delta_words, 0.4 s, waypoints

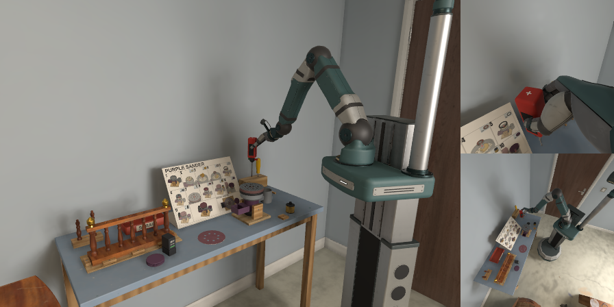R 124 337 1565, -73 66 18, 25 1 97, 36, tips 15 21 124, 20 72 125, 4 71 125. Base. Camera 684, 0 23 97, 100 0 0

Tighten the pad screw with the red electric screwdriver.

R left 7 up 13 near 95 tipnear 1 ccw 6 close 15t505540484i500474491m501485495 B500500500
